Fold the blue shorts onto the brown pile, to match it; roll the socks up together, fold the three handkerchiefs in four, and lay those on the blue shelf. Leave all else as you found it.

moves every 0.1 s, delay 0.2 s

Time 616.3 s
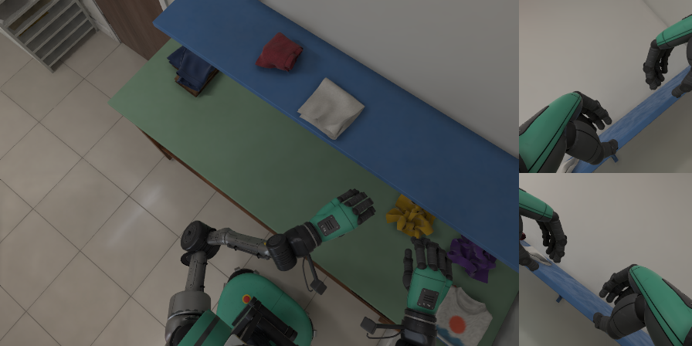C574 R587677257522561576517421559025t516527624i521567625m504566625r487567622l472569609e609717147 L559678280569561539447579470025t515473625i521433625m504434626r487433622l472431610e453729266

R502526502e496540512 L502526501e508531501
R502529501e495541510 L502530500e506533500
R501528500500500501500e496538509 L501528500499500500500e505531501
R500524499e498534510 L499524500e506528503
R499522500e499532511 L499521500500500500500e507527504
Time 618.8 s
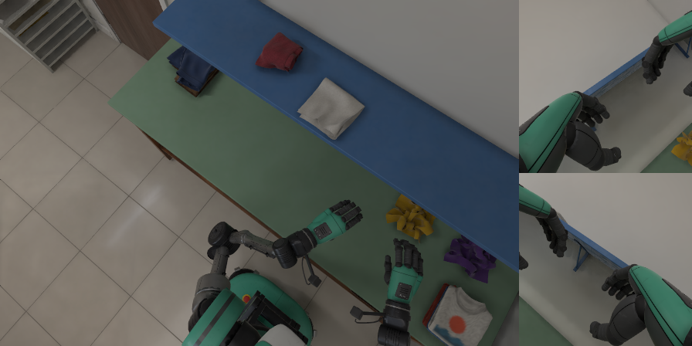C574 R594720256521566572519425563057t515511624i521583625m504583625r488582622l473584609e607771156 L564721280565566538443575467054t515487625i521418626m504418626r487418622l472416610e466774269

R530535500493501502500 L526534502497499505500
R530534501493501502500 L527534503497499505500
R531534502494501502500 L528534504496499506500
R531533503494501501500 L529533504496499506500
R530533504493501501500 L529532504497499506500
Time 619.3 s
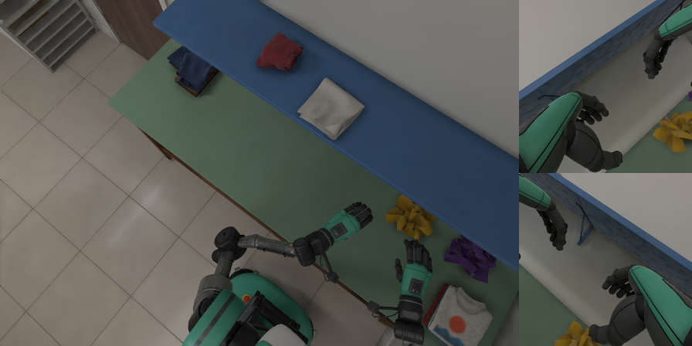C574 R610739255520575563523434571061t515509624i521585625m504584625r487585622l473587609e606774143 L577739281557574535436567462060t515491625i521415626m504416626r487415622l472413609e472778265

R530532505493501502500 L530532504497499505500
R531532505493501502500 L531531505496500505500
R531531506494501502500 L533530505496500506500
R532530508494501502500 L534530506496500506500e522493498
R532530510493501502500 L536530506497500505500e520484506
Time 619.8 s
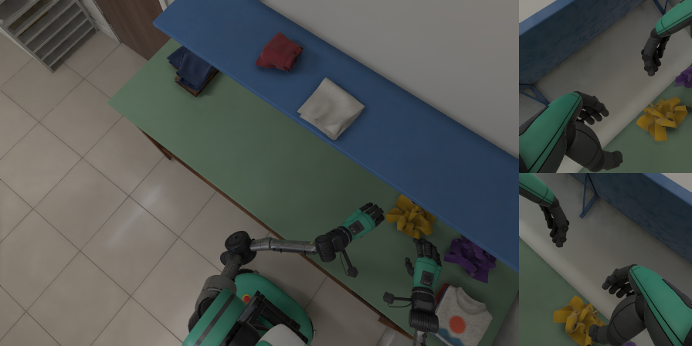C574 R626756257518582554526443578061t515509624i521585625m504584625r487585622l473587609e607773138 L592756283548582530430557456060t515491625i521415626m504416626r487415622l472413609e481779262

R532530510493501502500 L536530507496500505500e519476511
R532529511494501502500 L537528509496500505500e524477505
R532528512494501502500 L537527509496500505500e530482496
R529525512494501502500 L535525507497500505500
R525522511495501501500 L531521507497500504500
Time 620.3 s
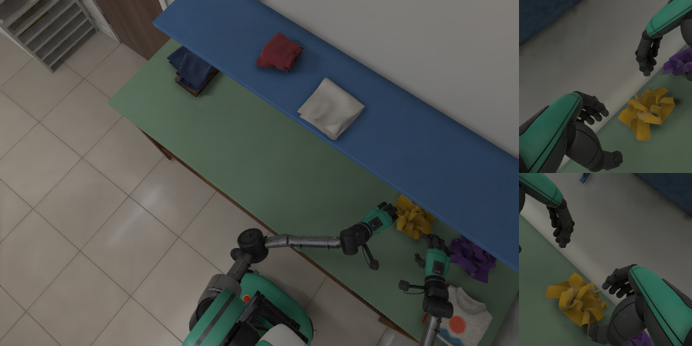C574 R643772261515589544529454584061t515509624i521585625m504584625r487585622l473587609e608771144 L611772286539589524425546453060t515491625i521415626m504416626r487415622l472413609e493770263

R519515508496501501500 L523515506498500503500
R513511506497501500500 L516510504499500502500
R507504503 L508504502
L503501500
hold
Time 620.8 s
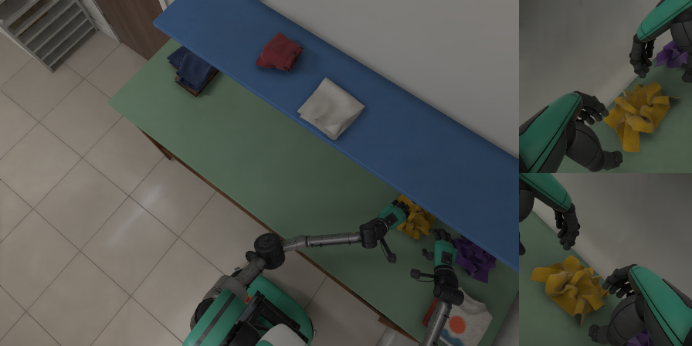C574 R654782266512593536532462587061t515509624i521585625m504584625r487585622l473587609e609769153 L625782289532593520421538451060t515491625i521415626m504416626r487415622l472413609e506764258

hold
R502501502 L503500501
R504503506500499500500 L507501503e505491501
R505505509500498500500 L511503504499501500500e508485502
R506507511500497500500 L513505505e510482501
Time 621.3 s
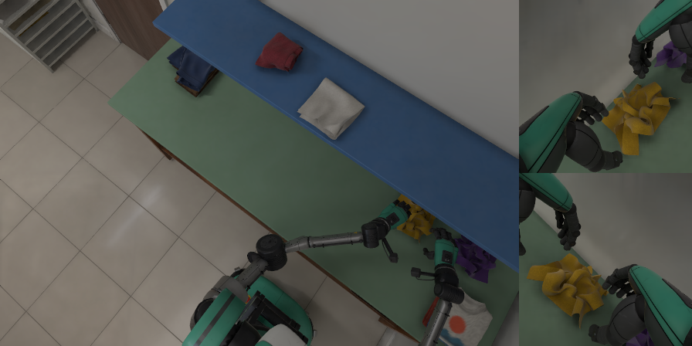C574 R656783267513593536531462587061t515509624i521585625m504584625r487585622l473587609e609769155 L627783289532593520421538451060t515491625i521415626m504416626r487415622l472413609e508762257

R506508511500497500500 L513507505500502500500e512484497
R505508510500497500500 L512507505e512487495
R503509509500497500500 L510509504500502500500e511489494
R502511508 L508509504e510491494
R499510509500499500500 L507511503e509492493
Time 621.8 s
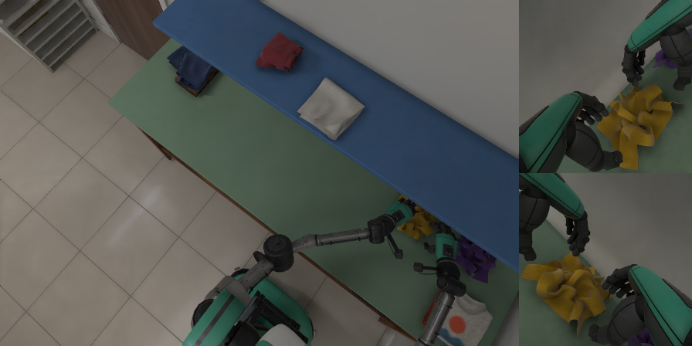C574 R659788272511593536527463589061t515509624i521585625m504584625r487585622l473587609e608767161 L633787292532593519420537453060t515491625i521415626m504416626r487415622l472413609e514754256

R497511508 L506512503e509492493
R496510508 L504512502e507494494
R495508507 L502509501e504497496
R496505505 L501507499e502498497
R496503504 L500505499e501498499
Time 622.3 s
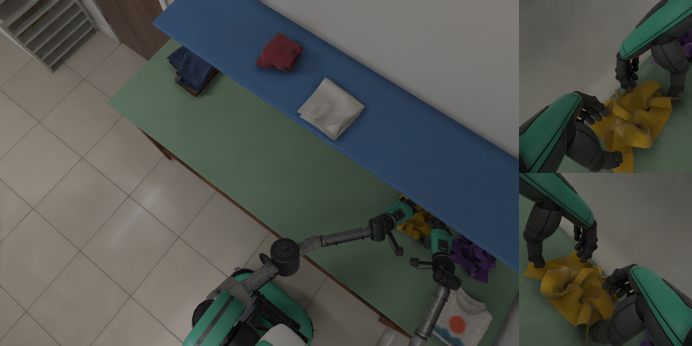C574 R658793277510593536526463589061t515509624i521585625m504584625r487585622l473587609e606768165 L636792293532593519420537453060t515491625i521415626m504416626r487415622l472413609e518751253

Le500499500
hold
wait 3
L500500500
R500500500 L500501501
R500501501
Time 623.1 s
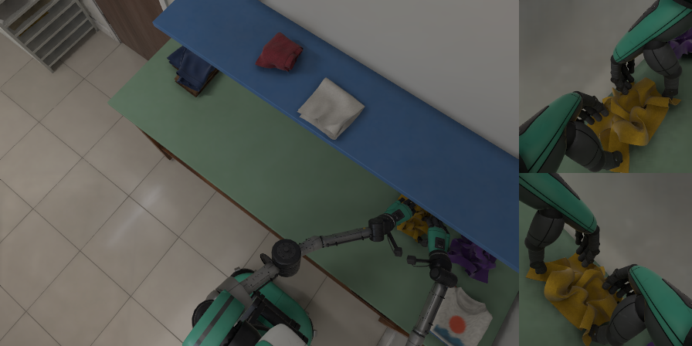C574 R657794278510593536526463589061t515509624i521585625m504584625r487585622l473587609e606768166 L636794293532593519420537453060t515491625i521415626m504416626r487415622l472413609e518750252

R500501501 L501501500
R500501501 L501501500
R500501500 L501502500
R500502500
L500501500
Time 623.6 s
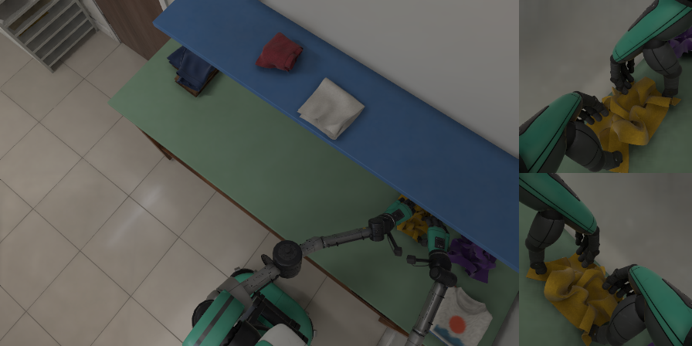C574 R657795278510593536526463589061t515509624i521585625m504584625r487585622l473587609e606768166 L636795293532593519420537453060t515491625i521415626m504416626r487415622l472413609e519750251

R500501501 L500501500
R500502501t500500501 L501502500
L501502501
hold
Rt500501500
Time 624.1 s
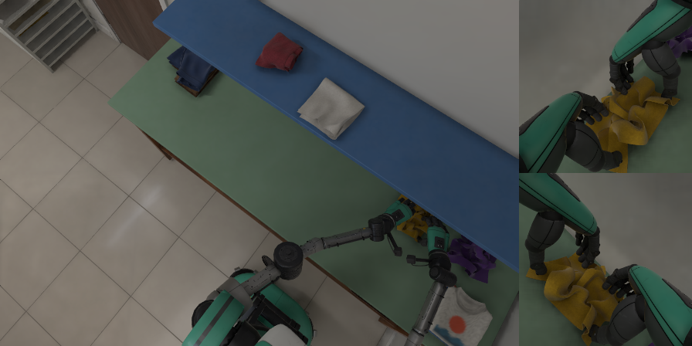C574 R657795278510593536526463589061t515509624i521585625m504584625r487585622l473587609e606768167 L636795293532593519420537454060t515491625i521415626m504416626r487415622l472413609e520749250

hold
hold
R500502499 L498502500
R500502497 L495503500t500500499
R500502494 L490503501500499499500
R500502491501501500500t500499500 L486503500
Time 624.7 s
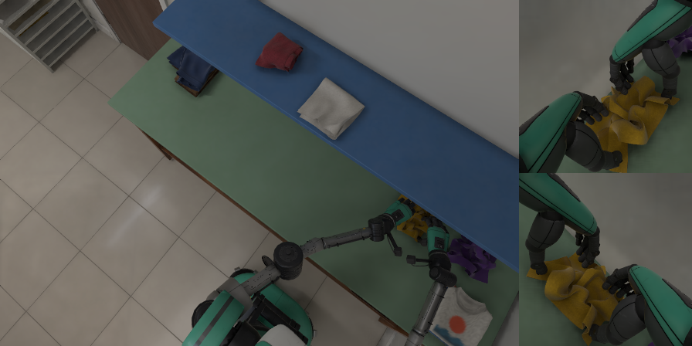C574 R657795278510593536526463589060t515510624i521585625m504584625r487585622l473587609e606768167 L636795293532593519420537453059t515489625i521415626m504416626r487415622l472413609e520750251

R500503489t500497500 L483504500500498500500t498504500
R499503488500501499500t500495500 L483505499t498506500
R498504487500502500500t500494500 L483506499500498501500t497507501
R497505488500502500500t499492500 L482506500t497510501
R496506488500502500500t499491500 L481507499499498501500t497512501
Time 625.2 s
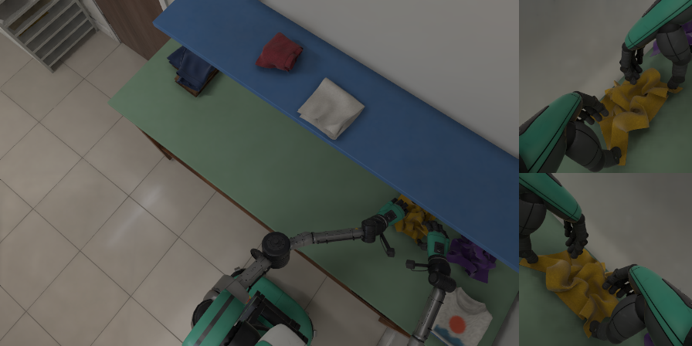C574 R656795273512592536527462588056t516514624i521585625m504584625r487585622l473587609e606770162 L629796293533592520421538452054t517485624i521415626m504416626r487415622l472413609e511756259

R494506487499502500500t499489500 L481508499499497501500t496515500
R493507487499502500500t499487500 L481509499500497501500t496517500
R493507486499502500500t500485500 L481509499500498501500t495520500
R492508486499502501500t500483500 L481510498500498501500t495523499
R491509486499503501500t501481500 L481510498500497501500t494525499
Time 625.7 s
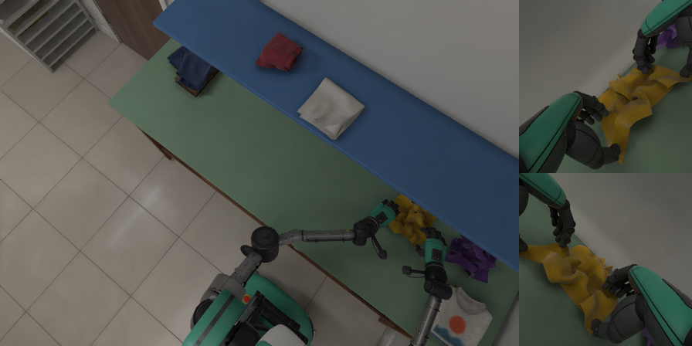C574 R654796267514592536531461587053t514517624i521585625m504584625r487585622l473587609e606774153 L620796292532592521423538448050t517480624i521415626m504416626r487415622l472413609e500761265

R491509486t501480500 L481511497500497501500t494528499
R490510486499502501500t502477500 L481511495t494529498
R490510486499502501500t502475499 L482512494500498502500t494531498
R489511487t503474499 L482513494t495533497
R488511486499501501500t504472498 L482513493499498502500t495534496
